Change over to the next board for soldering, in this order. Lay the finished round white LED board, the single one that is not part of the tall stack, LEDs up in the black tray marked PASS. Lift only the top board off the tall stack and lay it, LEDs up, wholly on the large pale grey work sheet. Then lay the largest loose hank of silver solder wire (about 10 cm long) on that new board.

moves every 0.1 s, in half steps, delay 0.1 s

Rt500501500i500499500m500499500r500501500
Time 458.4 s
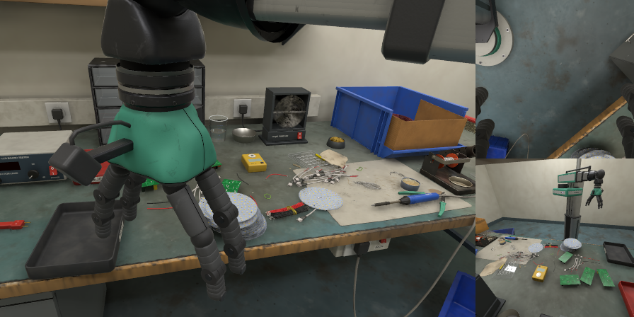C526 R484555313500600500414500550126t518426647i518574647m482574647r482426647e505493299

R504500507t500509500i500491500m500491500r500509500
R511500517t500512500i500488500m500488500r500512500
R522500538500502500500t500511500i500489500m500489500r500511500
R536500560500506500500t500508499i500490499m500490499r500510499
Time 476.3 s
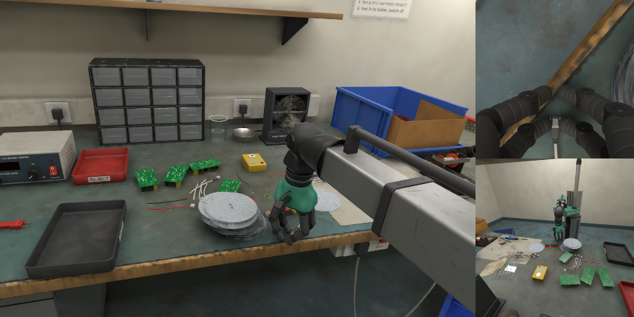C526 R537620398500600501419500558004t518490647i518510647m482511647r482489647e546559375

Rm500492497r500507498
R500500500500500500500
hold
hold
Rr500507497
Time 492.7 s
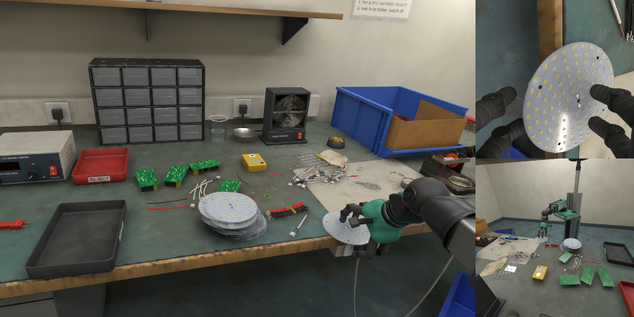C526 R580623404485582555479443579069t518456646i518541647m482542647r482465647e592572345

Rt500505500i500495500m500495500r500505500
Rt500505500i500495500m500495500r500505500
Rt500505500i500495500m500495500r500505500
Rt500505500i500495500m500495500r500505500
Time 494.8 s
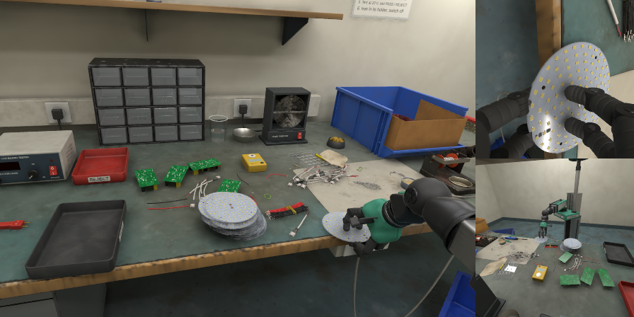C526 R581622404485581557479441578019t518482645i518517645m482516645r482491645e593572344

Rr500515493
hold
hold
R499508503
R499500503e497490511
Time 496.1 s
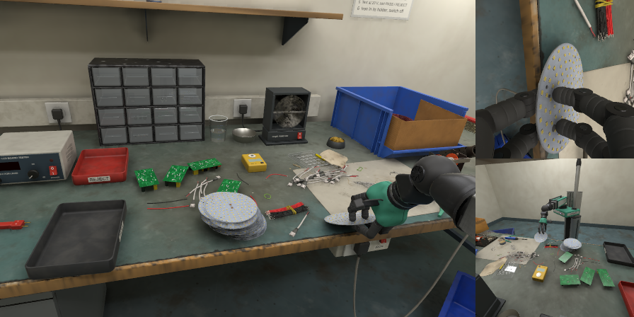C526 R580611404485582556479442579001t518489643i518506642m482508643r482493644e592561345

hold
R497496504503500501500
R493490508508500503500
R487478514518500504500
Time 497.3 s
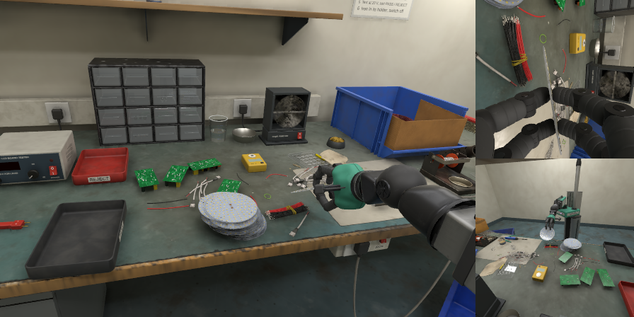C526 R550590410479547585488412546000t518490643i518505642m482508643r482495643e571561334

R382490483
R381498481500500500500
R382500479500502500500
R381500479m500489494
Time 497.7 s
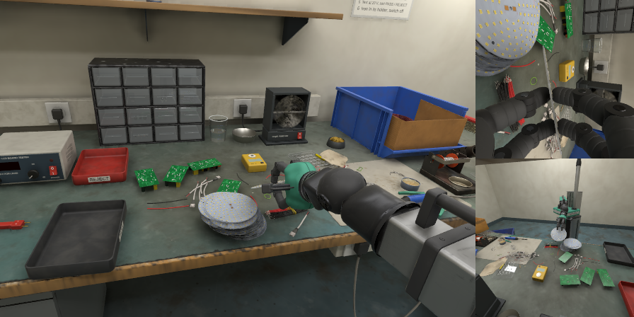C526 R524589406479545587489411544000t518490643i518505642m482508643r482495643e549561330

R381500479
R381500481500502500500
R383500480
R383500480r500510496
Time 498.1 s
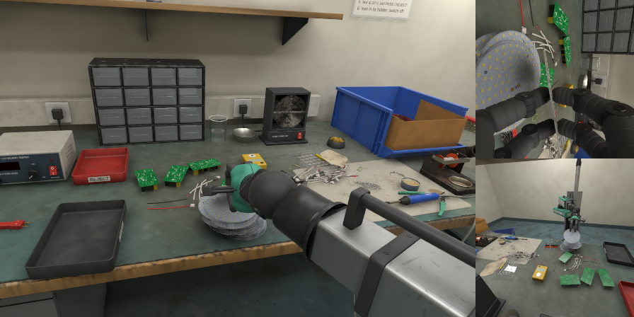C526 R498589401481545587490411544000t518490643i518505642m482508643r482495643e525561328

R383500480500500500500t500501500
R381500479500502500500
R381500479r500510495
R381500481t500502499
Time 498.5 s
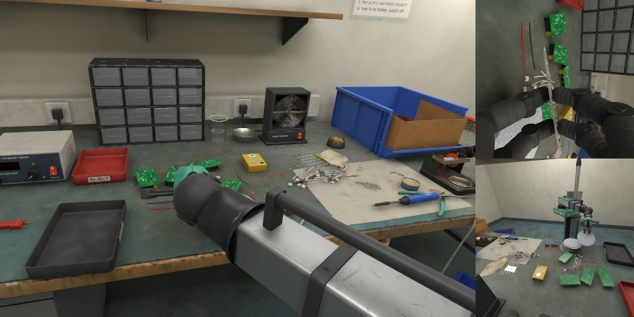C526 R471589396482545587490411544000t518489643i518505642m482508643r482495643e501561326

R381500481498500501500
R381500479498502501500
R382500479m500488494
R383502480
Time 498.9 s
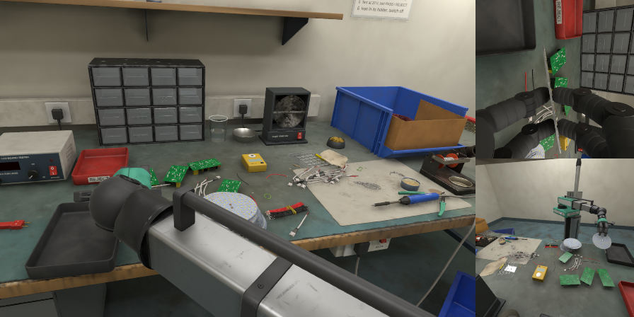C526 R445589392483545587491411545000t518490643i518504641m482506642r482496643e476561323

R387506483496500500500t500506499i500492497m500490497r500512495
R399522485487502498500m500490497
R421534487480502497500t500495504i500507506m500506505r500496504
R458524493486500499500t500498503i500505505m500502503r500499503
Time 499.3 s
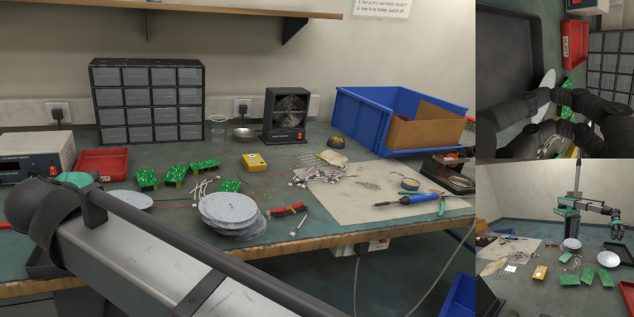C526 R423594388485553584491415552000t518490644i518504643m482508644r482495645e454561323

R487508498t500500502i500503504m500500502r500501502
Rt500503501i500498502m500497501
R500500500500500500500t500504500i500496500m500496500
Rt500505500i500497500m500495500
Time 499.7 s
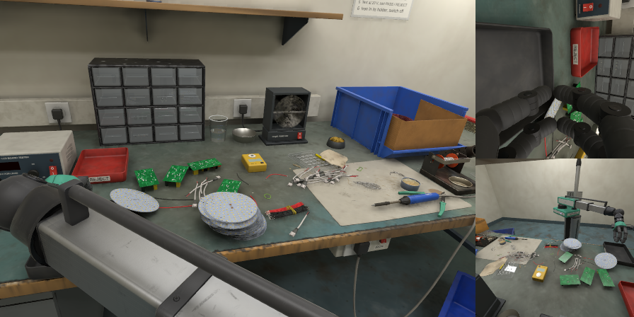C526 R422595388484554582490416554000t518491647i518506647m482508647r482494647e452561324

Rt500505500
Rt500505498i500492497m500492497r500509497
R500494500i500493497m500493497r500507497
R500482500m500493497e500482500
R500466500e500468500
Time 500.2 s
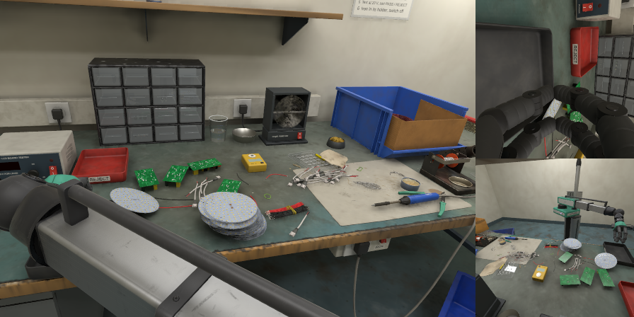C526 R422594388484554582490416553000t518493647i518505647m482507647r482495647e452560324

R500452500e501458497
R500442500m500494497e500456496
R500446500r500506497e501456497
R500450500e500456500
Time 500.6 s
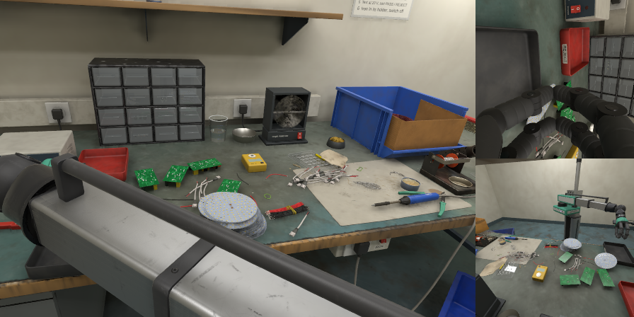C526 R422584388484553583491415552000t518493646i518505647m482507647r482495647e452550323

R500456500t500503498e501456502
R500468500i500495497e500462504
Rr500505497
Rt500503499m500495498
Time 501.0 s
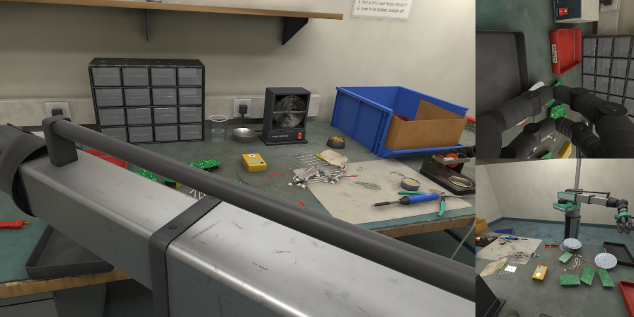C526 R422576388484554582490416553000t518492646i518505647m482507647r482495647e452542324

hold
hold
hold
R503508505496498500500t500501500i500498500m500498499r500503499
R507516514490496503500t500481505i500519506m500519505r500482505
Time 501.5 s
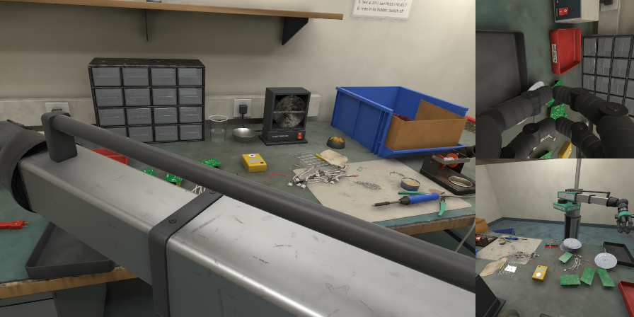C526 R422576388484555582490416554000t518492646i518505646m482507647r482494647e453543325

R512530527480494504500t500454506i500551506m500550505r500450506
R517542536471490504500t500439500i500567499m500566499r500433499
R519548544466486504500i500553495r500446495
R523548549463484506500t500473493i500529493r500471493
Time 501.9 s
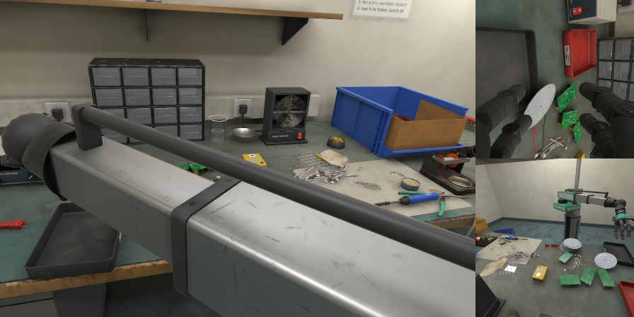C526 R425584394478567571489426567099t518442652i518556652m482557652r482443652e459543338

R523546549462482504500t500489496
R523542549462482504500
R522536550461482503500
R522530550461480503500t500501501m500499500r500501500
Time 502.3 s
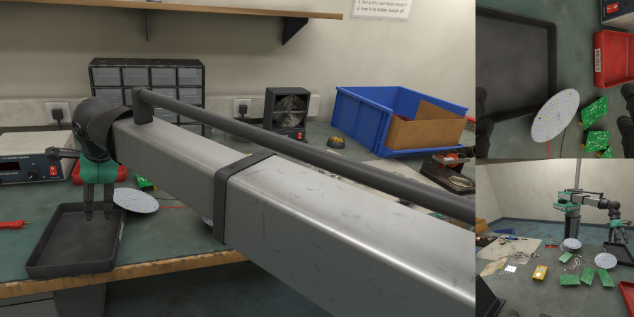C526 R429594404468583545481448583126t518424646i518574647m482574647r482425647e468543362

R520524551462478502500t500502501m500499500r500501500
R522520550462478500500i500499500
R522514550461478498500t500501500
R522508550462478497500
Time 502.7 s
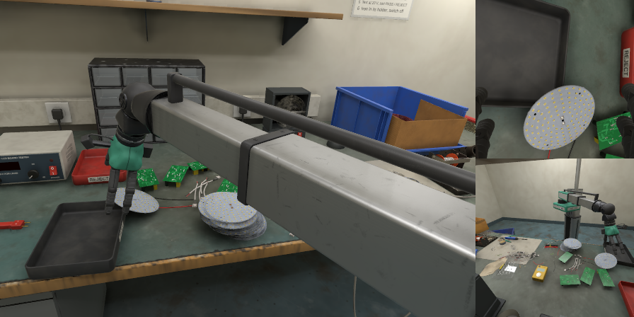C526 R434599414463592513467473590126t518426647i518574647m482573647r482426647e473542390

R518502547465478498500
R515498542470478498500
R514496531478484498500
R508498519487490498500
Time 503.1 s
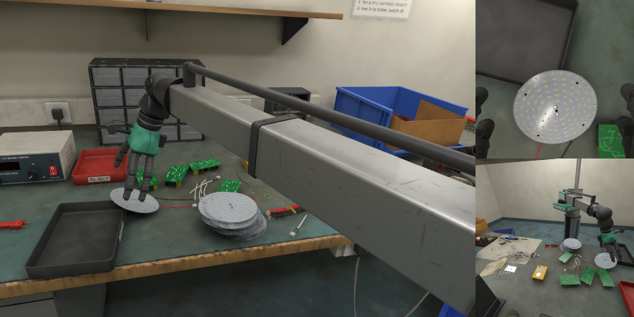C526 R438599423465592485452496587126t518426647i518573647m482573647r482426647e474542413

R504498507495496498500
hold
R500500500
hold
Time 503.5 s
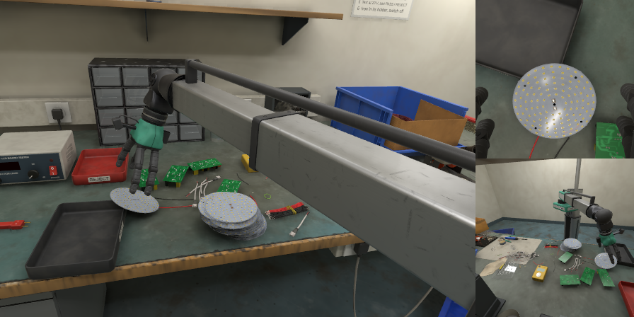C526 R438599424466592480449500586126t518426647i518573647m482573647r482426647e474542416

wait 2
R500504500
R500516500e501518502
R500534500e500532500
R500548500e498542501
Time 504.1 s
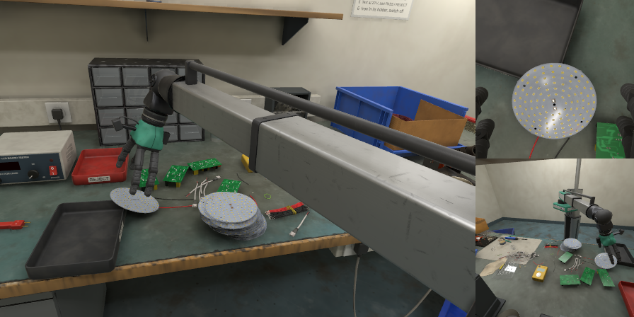C526 R438601424466592480449500586126t518426647i518573647m482573647r482426647e474546416

R500554500e495544498
R500556500498500501500e495544498
R500552500e498544501
R500542500e505544504
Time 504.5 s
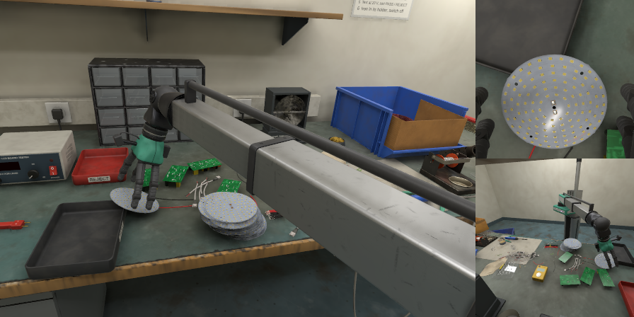C526 R438612424467592480449500586126t518426647i518573647m482573647r482426647e473556416

hold
R501506502
hold
R500500500
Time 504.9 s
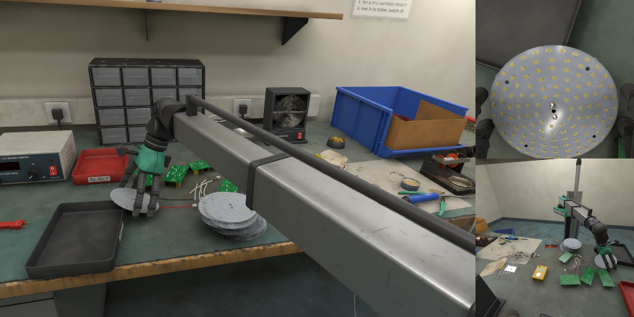C526 R439616424466592480449500586126t518426647i518573647m482573647r482426647e474560417

hold
Rt500502500i500498500m500498500r500502500
Rt500511500i500490500m500490500r500511500
Rt500503501i500496501m500496501r500505501
Rt500506502i500490503m500490503r500510503
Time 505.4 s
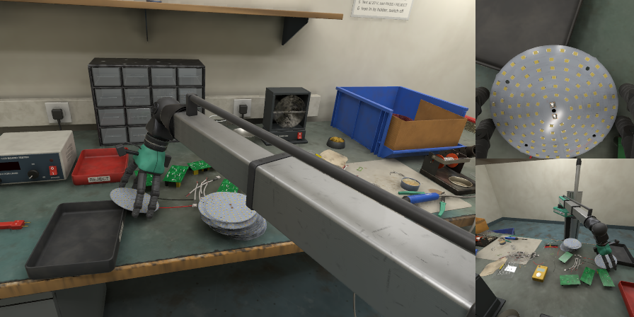C526 R438616424466592480449500586121t518432647i518568647m482569647r482431647e474560416

Rt500507503i500486504m500486504r500514504
hold
Ri500488503
Rm500488503
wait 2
R500492500e499492498
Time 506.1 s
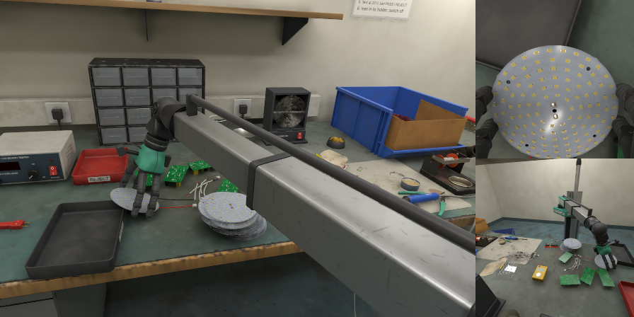C526 R438616424466592480449500586119t519432648i518567648m482568648r482432648e474560416

R500476500e499476498
R500460500e500462500
R500450500e503456501
R500450500e503456501
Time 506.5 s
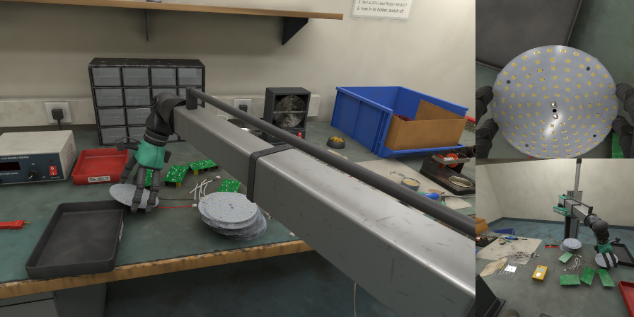C526 R438610424466592480449500586119t519432648i518567648m482568648r482432648e474552417

R500456500e499456498
R500470500e499468498
R500488500
hold
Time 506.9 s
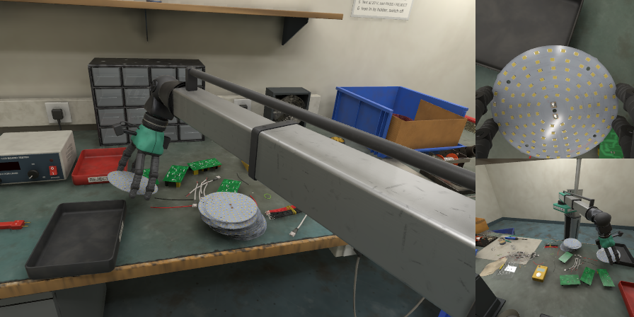C526 R439602424466592480449500586119t519432648i518567648m482568648r482432648e474546416

hold
hold
R495502491501502497500
R487504480503504494500
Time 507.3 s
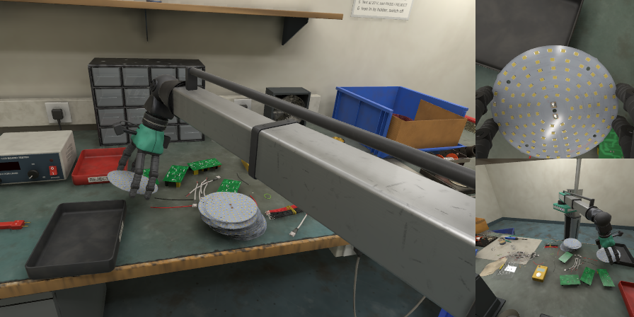C526 R438603424466592480450500586119t519432648i518567648m482568648r482432648e473546416

R476508463508510489500
R467512447509514484500
R459514431509516479500
R454514425510518477500
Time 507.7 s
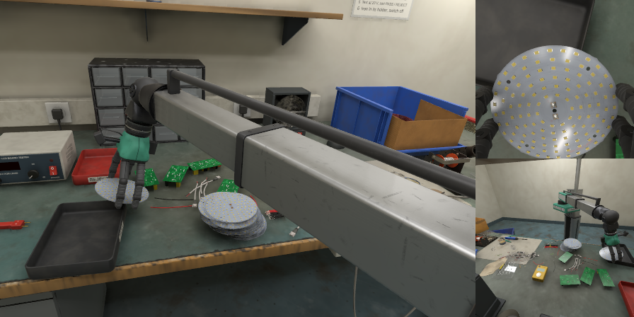C526 R432605413476596489458500591119t519432648i518567648m482568648r482432648e462546401

R452512421510520477500
R453508423509520475500
R459506431508518476500
R462504441506514481500
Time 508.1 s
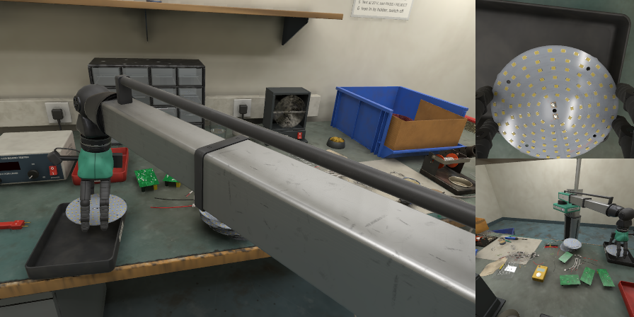C526 R422607397493600498472500596119t519432648i518567648m482568648r482432648e445546381

R473502458502510487500
R484500474501506493500
R494500489500504496500
hold
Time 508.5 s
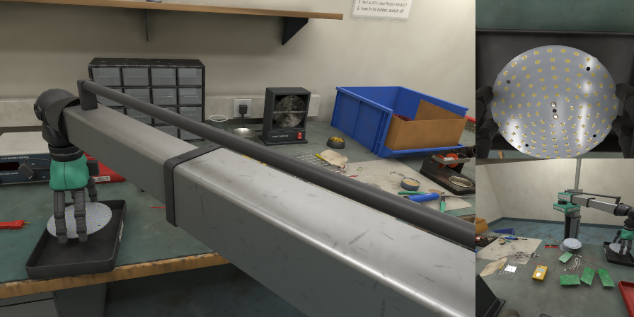C526 R418607390500600500477500597119t519432648i518567648m482568648r482432648e437546374

hold
hold
R500502500
R500512500e500512500
R500526500e499528498
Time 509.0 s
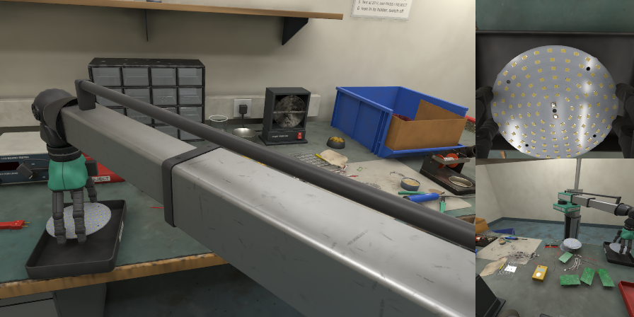C526 R418608390500600500478500597119t519432648i518567648m482568648r482432648e437547374

R498540501e499538498
R498546501e499544498
R500540500e499542498
R502526499e501526497
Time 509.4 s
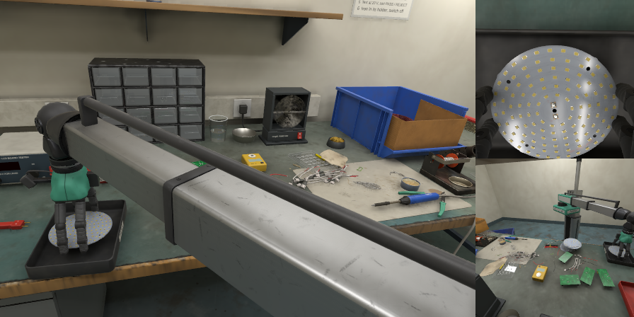C526 R418616390500600500478500597119t519432648i518567648m482568648r482432648e437556374

hold
R500500500
hold
hold
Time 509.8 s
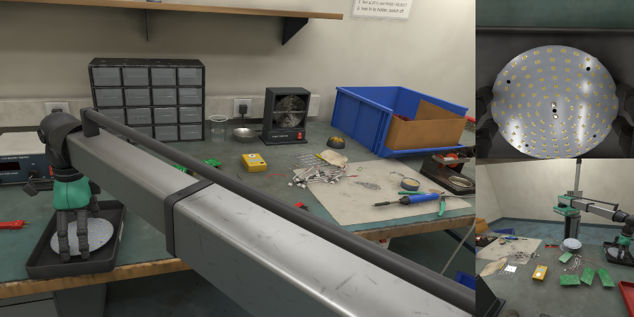C526 R418618390500600500478500597119t519432648i518567648m482568648r482432648e437557374

Rt499505501i501490502m501490502r501511503
Rt500502500i500496501m500496501r500504501
Rt500499500i500501500m500501500r500499500
Rt500498500i500502500m500502500r500498500
Rm500502500
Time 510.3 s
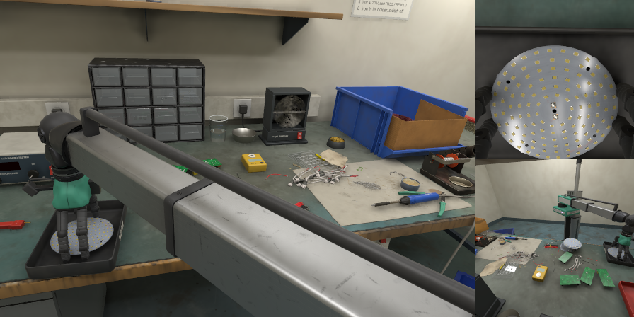C526 R418618390500600500478500597122t519431648i518569648m482569648r482430647e437557374

Rt500499500
Rt500498500i500502500m500502500r500498500
Rt500497499i500503499m500502499
Ri500503499m500503499r500498499
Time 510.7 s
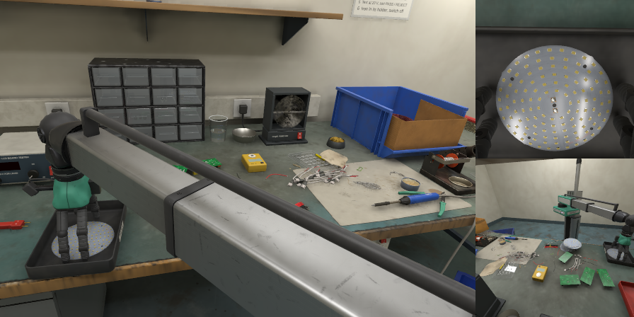C526 R418618390500600500478500597126t519427647i518572647m482572647r482428647e437557374

Rt500498499i500502499r500499499
Ri500502499r500499499
hold
Rr500499500
hold
R500492500e499492498
R500476500e499476498
R500460500e499462498
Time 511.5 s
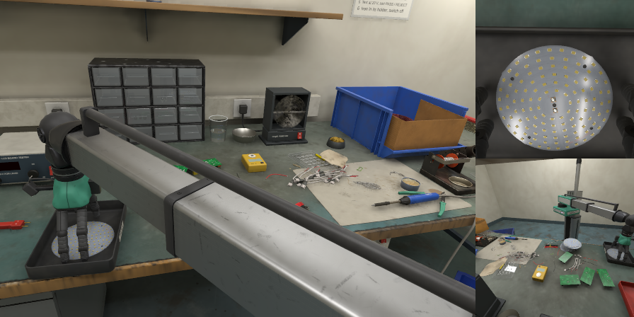C526 R418617390500600500478500597126t519426647i518574647m482573647r482426647e437554374

R500448500e500456500
R500444500e500456500
R500444500e500456500
R500446500e500456500
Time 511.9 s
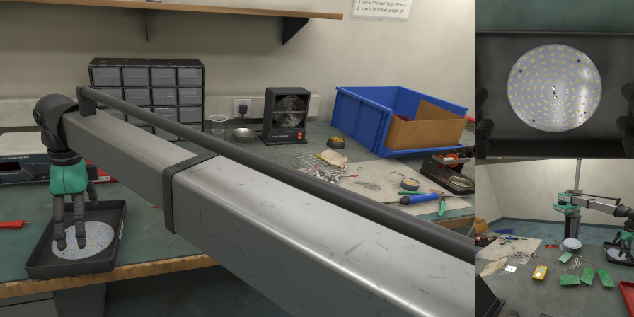C526 R418607390500600500478500597126t519426647i518574647m482573647r482426647e437544374

R500458500e499458498
R500476500e499476498
hold
hold
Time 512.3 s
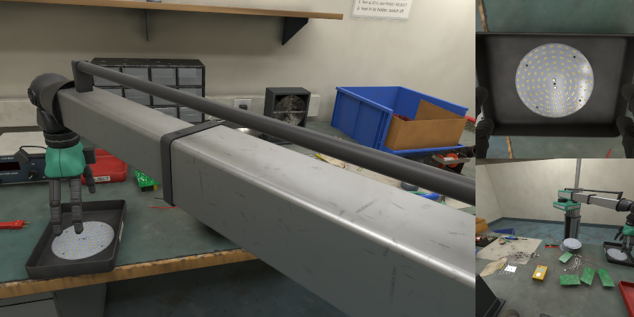C526 R418600390500600500478500597126t519426647i518574647m482573647r482426647e437539374

hold
hold
R508500503500492500500
R518500504500484500500
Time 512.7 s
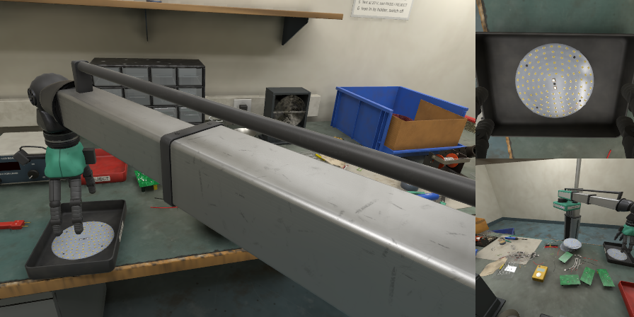C526 R419600390500600500475500597126t519426647i518574647m482573647r482426647e438539374

R536500508500470500500
R551500511500456500500
R565500516500446500500
R573500518500440500500
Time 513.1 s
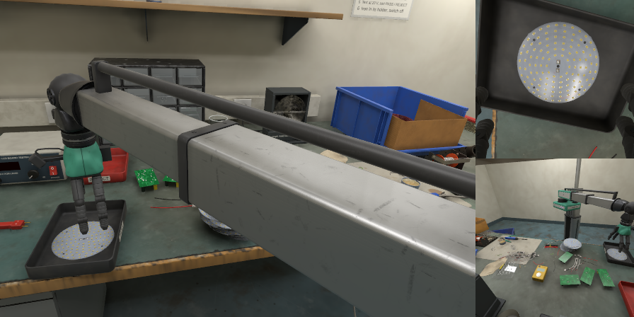C526 R429600393500600500447500585126t519426647i518574647m482573647r482426647e448539376

R575500517500436500500
R576500519500434500500
R575500517500434500500
R575500517500436500500
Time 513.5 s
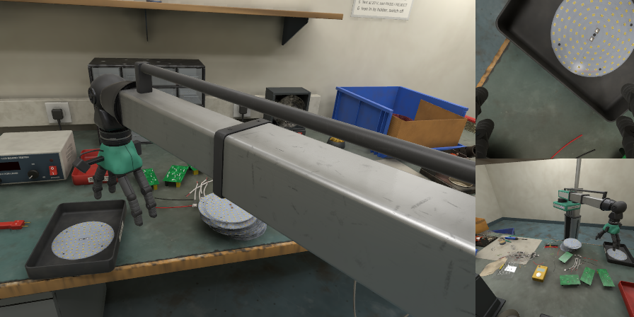C526 R446600397500600500413500549126t519426647i518574647m482573647r482426647e463539379

R575500517502436499500
R576500519502434499500
R575500517499434498500
R576500519499436498500
